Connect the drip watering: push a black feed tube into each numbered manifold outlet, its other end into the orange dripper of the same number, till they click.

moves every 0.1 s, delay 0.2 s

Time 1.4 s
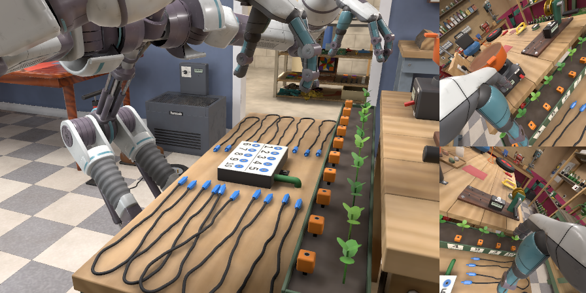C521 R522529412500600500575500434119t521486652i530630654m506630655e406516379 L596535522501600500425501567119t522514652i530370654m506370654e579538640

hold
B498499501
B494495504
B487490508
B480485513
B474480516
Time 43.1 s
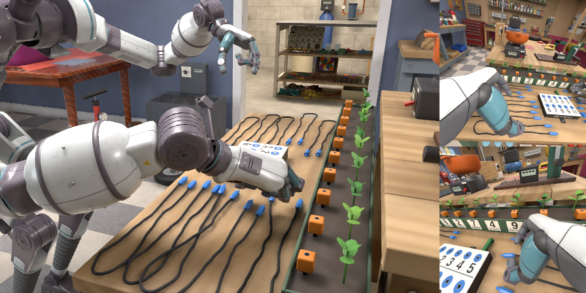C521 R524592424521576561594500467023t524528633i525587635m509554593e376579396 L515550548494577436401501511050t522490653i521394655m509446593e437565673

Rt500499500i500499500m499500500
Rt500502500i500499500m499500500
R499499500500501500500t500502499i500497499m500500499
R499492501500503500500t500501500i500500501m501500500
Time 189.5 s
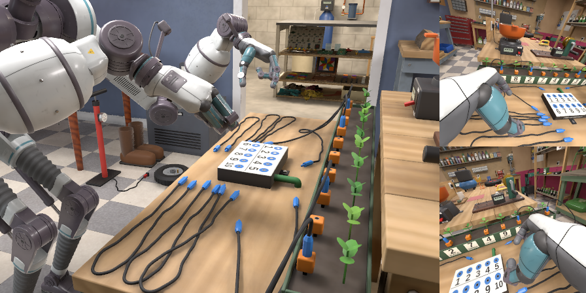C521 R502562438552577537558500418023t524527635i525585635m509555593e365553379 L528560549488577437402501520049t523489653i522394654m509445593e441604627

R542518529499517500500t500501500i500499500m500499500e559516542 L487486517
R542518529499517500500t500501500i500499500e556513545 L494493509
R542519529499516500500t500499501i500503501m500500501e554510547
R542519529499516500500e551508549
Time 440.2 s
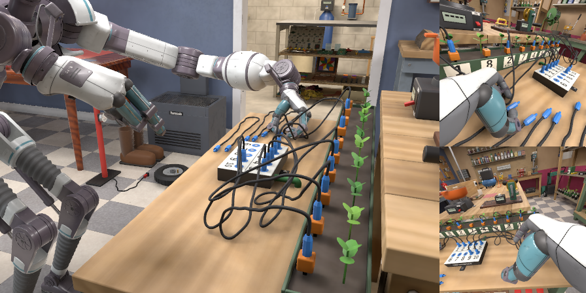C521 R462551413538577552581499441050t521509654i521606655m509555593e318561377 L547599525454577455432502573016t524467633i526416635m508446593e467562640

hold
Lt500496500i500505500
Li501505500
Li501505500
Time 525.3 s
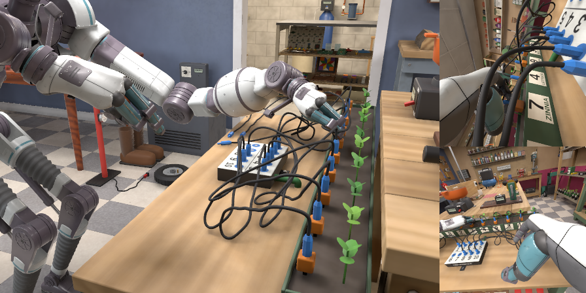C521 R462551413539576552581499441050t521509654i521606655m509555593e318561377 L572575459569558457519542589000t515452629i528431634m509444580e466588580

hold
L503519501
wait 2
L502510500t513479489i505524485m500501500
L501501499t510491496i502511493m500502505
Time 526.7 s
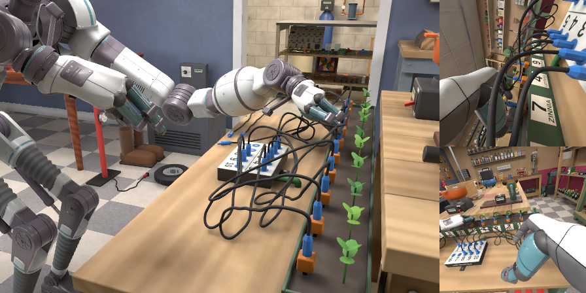C521 R462551413538577552581499441050t521509654i521606655m509555593e318561377 L571573460569558457519543588013t525465634i526418635m509445592e465589581

L485478514i500501501
L489481515
L491482515i500502500
L491481515
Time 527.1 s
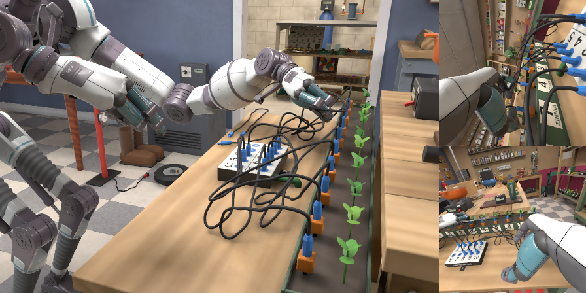C521 R462551413538576552581499441050t521509654i521606655m509555593e318561377 L565564465570558457519543588012t524464633i526417636m509445593e465589586

L491481515
L492483515i500501500
L495490509
L498497503
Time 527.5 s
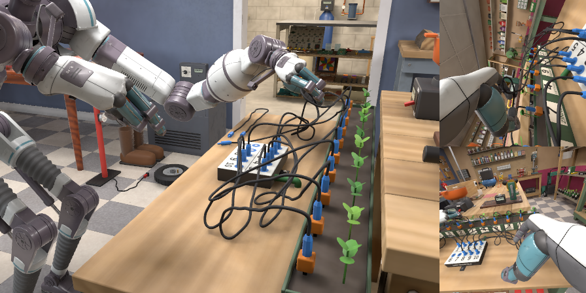C521 R462551413538576552581499441050t521509654i521606655m509555593e318561377 L561556472569558457519543588011t524463634i526419636m509445593e465588592

hold
hold
hold
L500495497t500503500i500498500
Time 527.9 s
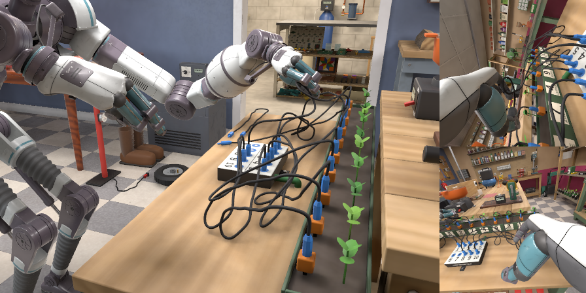C521 R462551413538577552581499441050t521509654i521606655m509555593e318561377 L560554474569558457519543588010t524463634i526420636m509445593e465588594

L500490494t500507500i499494500
L499485492t500510501i499491499
L498483492t500511501i499490500
L497480493t499510506i498490506
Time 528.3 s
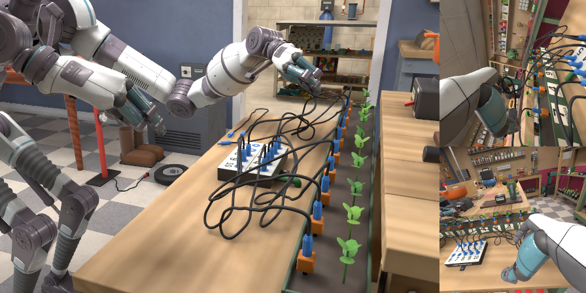C521 R462551413538577552581499441050t521509654i521606655m509555593e318561377 L560551472569558457519543588017t524468634i525416636m509445593e466587593

L495480495t498510512i497490512
L492481499t497510515i497490516
L490481503t499509512i499494511
L486484508t501506507i500495506
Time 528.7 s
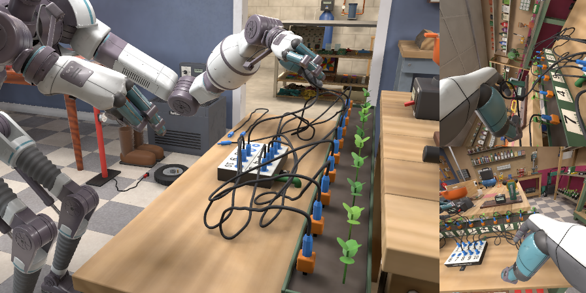C521 R462551413538577552581499441050t521509654i521606655m509555593e318561377 L558542470569558457519543588038t522482644i522401646m509445593e469583590

L484488511
L489494509t502501501
L496498504t501501500
L500500500t499501500
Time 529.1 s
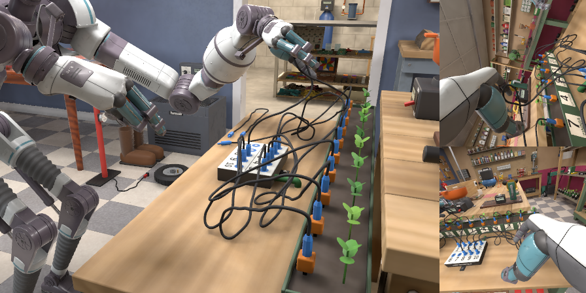C521 R462551413538576552581499441050t521509654i521606655m509555593e318561377 L552536473569558457519543588049t523489654i522394655m509445593e469582592

Lt498501500
L500499500
L496495503
L491490507
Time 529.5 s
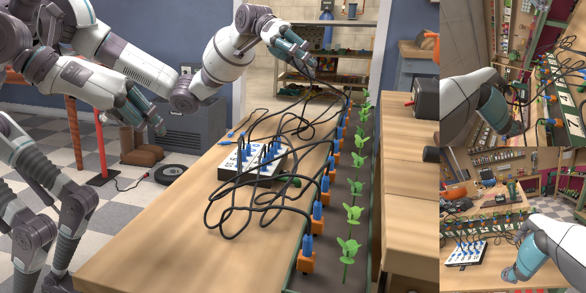C521 R462551413538577552581499441050t521509654i521606655m509555593e318561377 L552536474569558457519543588050t522490654i522394655m509445593e469582593

L487485510e501499504
L484482512
L482479513
L481477515
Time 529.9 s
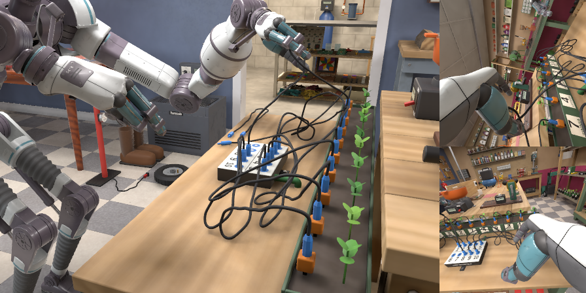C521 R462551413538577552581499441050t521509654i521606655m509555593e318561377 L548531477569558457519543588050t522491654i522394655m509445593e469582595

L483479514
L486484511
L492492506
hold
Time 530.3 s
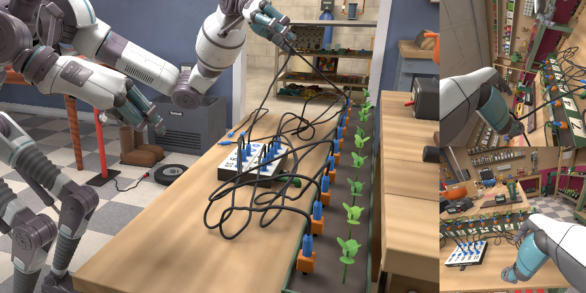C521 R462551413538576552581499441050t521509654i521606655m509555593e318561377 L540522483570557457519543588051t522491654i522394655m509445593e470580599

L501500499
hold
L500500500
hold
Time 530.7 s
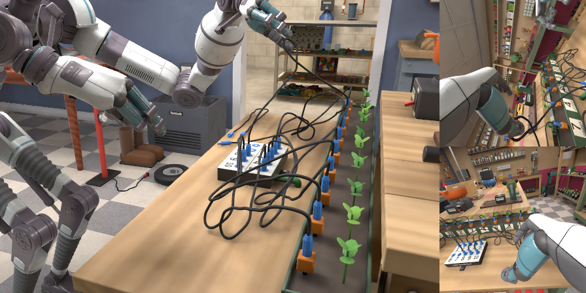C521 R462551413538577552581499441050t521509654i521606655m509555593e318561377 L539521484569558457519543588051t522491654i522394655m509445593e471579600

L500500501501500502500
L499501501503500505500
L498502501506500509500
L495503503508500512500
L492504505508500513500
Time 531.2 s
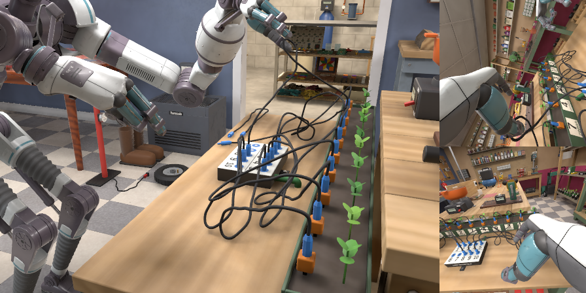C521 R462551413538577552581499441050t521509654i521606655m509555593e318561377 L538521484566562459517541590051t522491654i522394655m509445593e472578599

L489504507508500514500
L487504508509500514500
L484503510508500513500
L483503510506500510500
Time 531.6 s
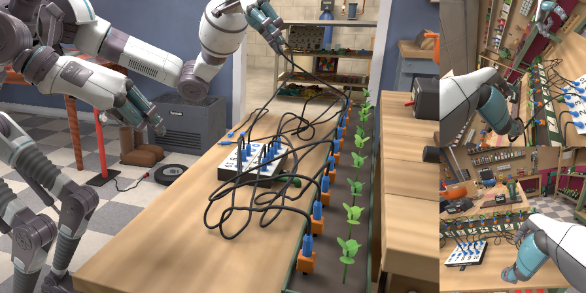C521 R462551413538577552581499441050t521509654i521606655m509555593e318561377 L534524487553578467510533594051t522491654i522394655m509445593e476571598

L483502510504500507500
L486501509503500505500
L492500505
hold
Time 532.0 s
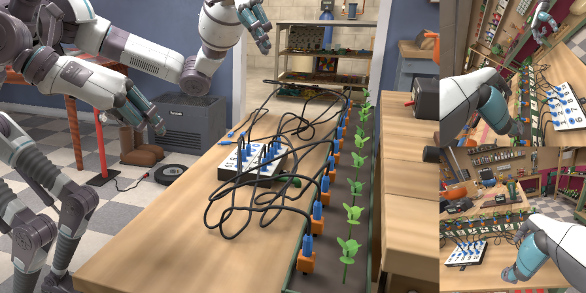C521 R462551413538577552581499441050t521509654i521606655m509555593e318561377 L526525492542587474506526596051t522491654i522394655m509445593e477567600

hold
hold
hold
hold
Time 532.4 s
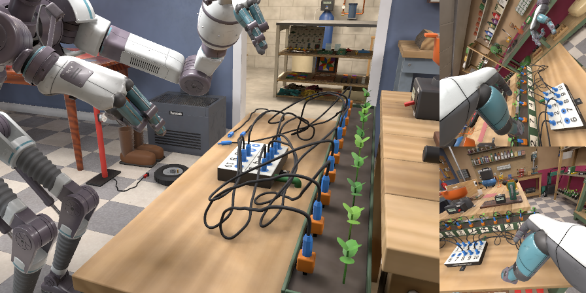C521 R462551413538577552581499441050t521509654i521606655m509555593e318561377 L525526492541588475505525597051t522491654i522394655m509445593e477566600

hold
hold
hold
hold
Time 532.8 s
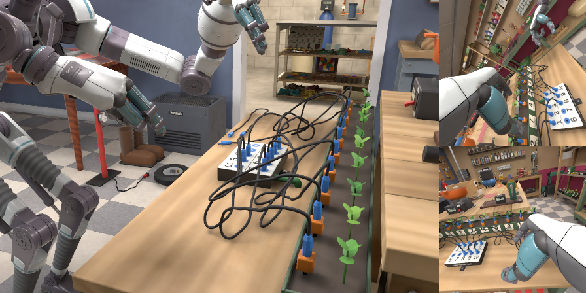C521 R462551413538577552581499441050t521509654i521606655m509555593e318561377 L525526492541588475505525597051t522491654i522394655m509445593e477566600

hold
hold
hold
hold
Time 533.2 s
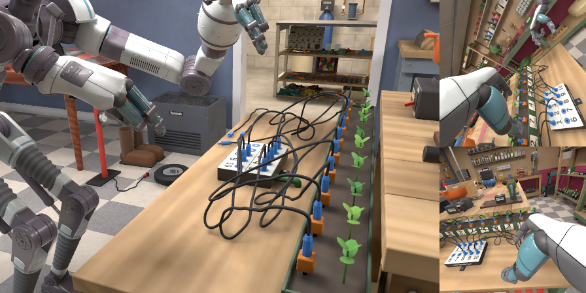C521 R462551413538577552581499441050t521509654i521606655m509555593e318561377 L525526492541588475506525597051t522491654i522394655m509445593e477566600

hold
L500500501
L497504505t500497499i500504497
L494511509500500501500t500495495i500507491
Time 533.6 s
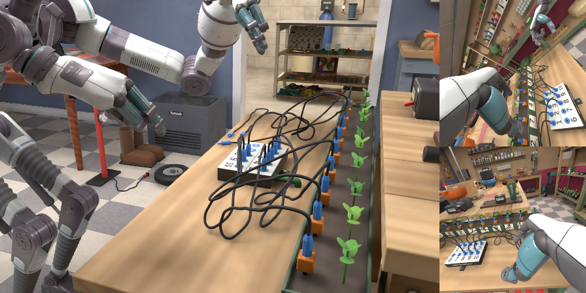C521 R462551413538577552581499441050t521509654i521606655m509555593e318561377 L525526492541588475506525597051t522491654i522394655m509445593e477566600

L492525512500499506500t501491489i502509487e490518510
L491536512500497512500t502490483i503508485e486523510
L493539511501496515500t502492485i502508490e487521509
L494534510501496516500t501493491i502509495
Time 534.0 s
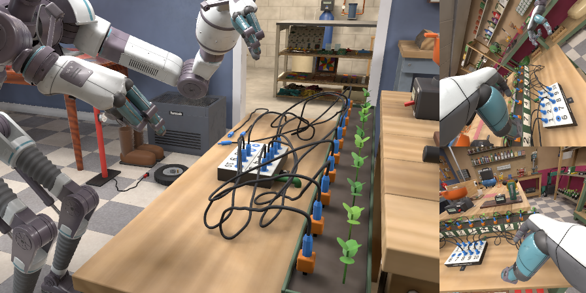C521 R462551413538577552581499441050t521509654i521606655m509555593e318561377 L522533496536590475503526597036t523482645i523404643m509445593e475570604

L494530508500496517500t500492497i501508499
L496527508500496518500t500492499i500503499
L496526508501496518500t500496500
L496526507501496517500t501502500i501505499m500500499
